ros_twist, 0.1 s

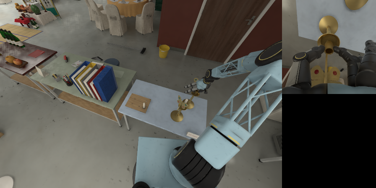R 728 -307 260, 17 1 -99, 4 100 2, 22, tips 0 -24 175, 30 114 165, 0 22 177, -30 113 167. Base. Camera 14 209 1133, 59 4 -81, 7 -100 0

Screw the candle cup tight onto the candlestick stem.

twist: {linear: {x: 0.000, y: 0.000, z: 0.000}, angular: {x: 0.30, y: 0.02, z: -1.64}}
gripper: {position: 0.009}
thumb: {thumb_x: 0.000, thumb_y: -0.069, thumb_z: 0.019}
index: {index_x: 0.000, index_y: 0.043, index_z: -0.025}
middle: {middle_x: 0.000, middle_y: 0.110, middle_z: 0.032}
ring: {ring_x: 0.000, ring_y: 0.024, ring_z: -0.030}
cmd_vel: {linear: {x: 0.000, y: 0.000}, angular: {z: 0.00}}
